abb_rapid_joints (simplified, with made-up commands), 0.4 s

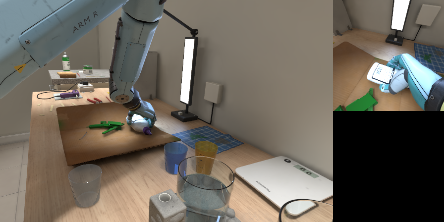R joints -5 47 45 116 -136 35 165, 728 373 834, 0 52 -86, 100 0 0, 58, tips 16 10 124, 21 83 125, 4 84 125, -13 83 122, -27 83 110. Torso joints 553. Camera 411 -321 1133, 52 80 -31, 85 -53 6
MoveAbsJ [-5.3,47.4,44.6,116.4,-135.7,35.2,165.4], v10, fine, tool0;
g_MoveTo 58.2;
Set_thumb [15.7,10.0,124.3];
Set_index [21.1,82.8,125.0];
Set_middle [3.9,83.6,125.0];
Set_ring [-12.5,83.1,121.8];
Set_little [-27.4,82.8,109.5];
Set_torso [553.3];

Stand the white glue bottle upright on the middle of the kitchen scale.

MoveAbsJ [-1.1,44.3,50.6,116.2,-126.7,34.3,156.3], v100, fine, tool0;
g_MoveTo 43.2;
Set_thumb [15.6,30.0,121.3];
Set_index [21.0,70.8,124.0];
Set_middle [4.1,76.9,124.0];
Set_ring [-12.4,80.5,121.7];
Set_little [-27.3,82.8,109.5];
